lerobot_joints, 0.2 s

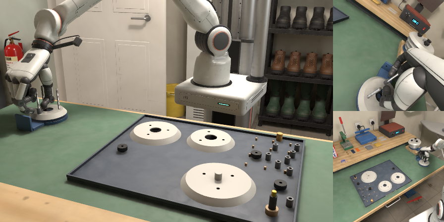R joints 38 35 87 34 45 -84, 677 -325 864, 2 6 -100, 100 7 3, 16, tips 24 40 155, 25 93 156, 9 61 104, -14 57 92, -30 55 83. Torso joints 440. Base. Camera 1359 528 1263, -81 -46 -36, -50 87 0
{"j1.pos": 37.7, "j2.pos": 34.6, "j3.pos": 86.6, "j4.pos": 33.6, "j5.pos": 45.4, "j6.pos": -84.0, "grip.pos": 11, "thumb_x.pos": 23.9, "thumb_y.pos": 40.2, "thumb_z.pos": 154.5, "index_x.pos": 24.6, "index_y.pos": 93.0, "index_z.pos": 156.1, "middle_x.pos": 8.5, "middle_y.pos": 61.3, "middle_z.pos": 104.2, "ring_x.pos": -14.1, "ring_y.pos": 57.5, "ring_z.pos": 91.9, "little_x.pos": -30.3, "little_y.pos": 55.3, "little_z.pos": 82.8, "t1.pos": 440.5, "forward.pos": 0.0, "left.pos": 0.0, "turn_left.pos": 0.0}

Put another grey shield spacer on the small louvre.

{"j1.pos": 37.7, "j2.pos": 34.6, "j3.pos": 86.6, "j4.pos": 33.6, "j5.pos": 45.4, "j6.pos": -84.0, "grip.pos": 11, "thumb_x.pos": 24.1, "thumb_y.pos": 40.1, "thumb_z.pos": 154.6, "index_x.pos": 24.6, "index_y.pos": 92.7, "index_z.pos": 156.0, "middle_x.pos": 8.6, "middle_y.pos": 61.8, "middle_z.pos": 105.3, "ring_x.pos": -14.1, "ring_y.pos": 57.5, "ring_z.pos": 94.1, "little_x.pos": -30.2, "little_y.pos": 55.5, "little_z.pos": 84.2, "t1.pos": 440.5, "forward.pos": 0.0, "left.pos": 0.0, "turn_left.pos": 0.0}
